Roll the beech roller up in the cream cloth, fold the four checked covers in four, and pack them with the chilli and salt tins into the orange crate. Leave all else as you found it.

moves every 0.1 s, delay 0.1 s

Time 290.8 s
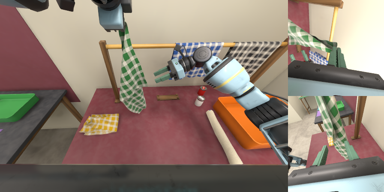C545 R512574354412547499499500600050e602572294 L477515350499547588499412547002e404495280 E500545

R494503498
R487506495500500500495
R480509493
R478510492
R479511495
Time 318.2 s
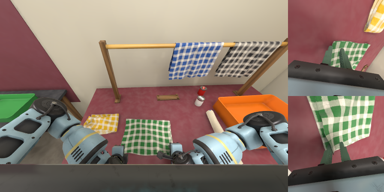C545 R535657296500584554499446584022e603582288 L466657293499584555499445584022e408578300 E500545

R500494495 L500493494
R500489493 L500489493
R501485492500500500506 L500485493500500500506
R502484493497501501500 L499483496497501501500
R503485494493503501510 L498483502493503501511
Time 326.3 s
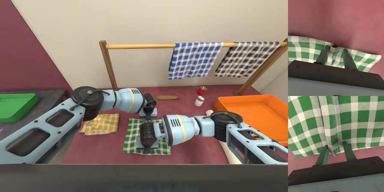C545 R501661296500600500600500501040e577591296 L502660343500600501600500501041e446569306 E500545

hold
R500503500500500500497
R500503500500500500490 L500503500499500500491
hold
hold
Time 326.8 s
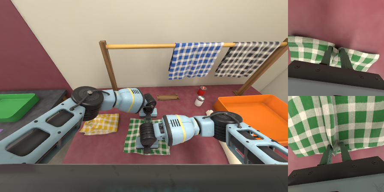C545 R501661296501600500600499501024e576591296 L502660343500600500600500501023e446569306 E500545

hold
R501503500500500500490 L500503499500500499490
hold
L499503500500500500500
R501503500
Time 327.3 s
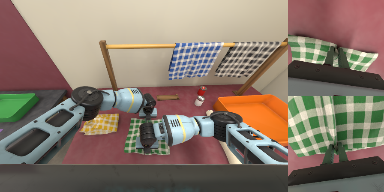C545 R501661296501600501600499501014e577591296 L502660343500600500600500501014e446569306 E500545

R501503500500500500493 L500503500500500500493
R501503500500500500493 L500502500500500500493
hold
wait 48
R501502499
hold
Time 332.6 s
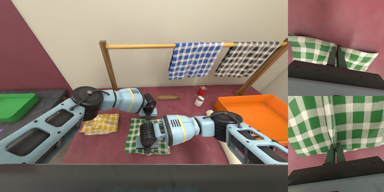C545 R501661296500600501600500501006e577591296 L502660343500600500600500501005e446569306 E500545

R501502500499500500495
L499502500
hold
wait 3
R501500500 L499501500
R501498500 L499499500
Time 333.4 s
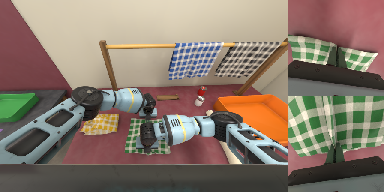C545 R501661296500600500600500501004e577591296 L502660343500600500600500501005e446569306 E500545

R500495500 L499495500
R500492500 L500492500
R500489499 L500490500
R500488499 L499488500
R500486500 L499486500
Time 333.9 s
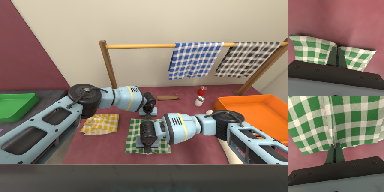C545 R501657296500600500600500501004e577590296 L502656343500600500600500501005e444567306 E500545

R500485500 L499486500
R500488500 L499488500
R500492500 L499491500
R500496500
R500498500
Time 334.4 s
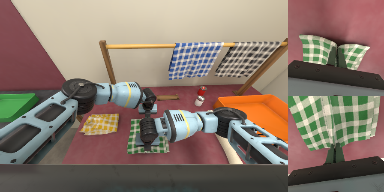C545 R501651296500600500600500501004e578588297 L502650343500600500600500501005e442562307 E500545

L500500500
hold
R500500500
R500496500 L500496500
R500490500 L500491500
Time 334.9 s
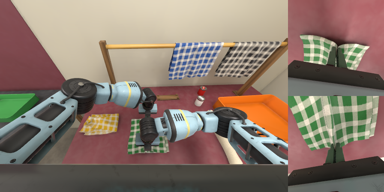C545 R501650296500600500600500501004e578587298 L502649343500600500600500501005e442562307 E500545

R500485500 L499485501
R500482500e499489506 L498482501e496485502
R500480499 L498480501
R499479500 L497481500
R499480500 L497481500
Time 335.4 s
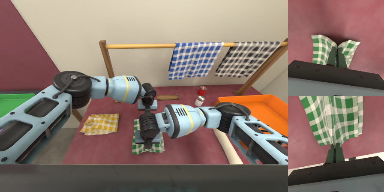C545 R501641296500600500600500501004e578583300 L501640343500600500600500501005e440556308 E500545

R498481500 L496481500500500501500
R496481500500500501500 L495481500500500502500
R494481499 L494481500
R492481500500500502500 L492481500500500501500
R491482500 L491482500500500502500
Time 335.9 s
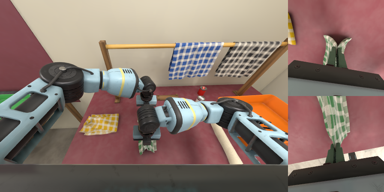C545 R499630296499600500600501501004e577578302 L498630343499600500600501501005e436549308 E500545

R492485500500500501500 L493485500
R494490500 L495490500
R497496500 L497496500
R499499500
L500500500
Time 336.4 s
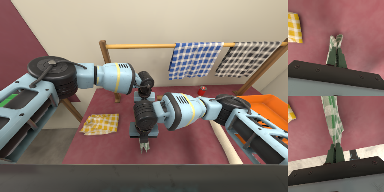C545 R496624296497600500600503501004e574576303 L496624343497600500600503501005e433545308 E500545

R500500500500500501500
hold
hold
hold
hold
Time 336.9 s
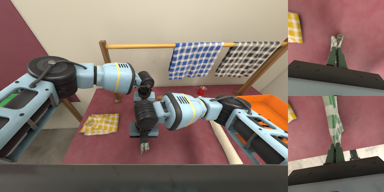C545 R496624296497600500600503501004e574576303 L495624343497600500600503501005e433544308 E500545

hold
hold
hold
hold
hold
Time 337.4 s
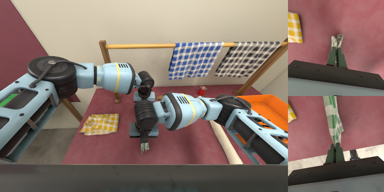C545 R496624296497600500600503501004e574576303 L495624343497600500600503501005e433544308 E500545

hold
hold
R492499500 L492498500500500501500
R483498500500500501500 L483497501500500502500
R474497499500500502500 L474496501500500502500
